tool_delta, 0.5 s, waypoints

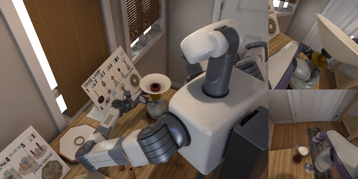R 242 904 1011, -35 90 27, 86 19 48, 62, tips 15 8 124, 24 85 125, 6 85 125, -10 40 66, -21 39 60. L 33 909 907, 95 31 -3, -3 0 -100, 36, tips 14 -21 124, 24 -69 126, 6 -73 126, -10 -43 56, -22 -42 51. Base. Camera 1066, -6 67 74, 100 9 0

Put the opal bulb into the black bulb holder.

R474550584495515519499t500500500i500500500m500500500r500500499l500500500 L499500500500500499485t503474493i498512497m499512496r500500500l501501500 B500500500
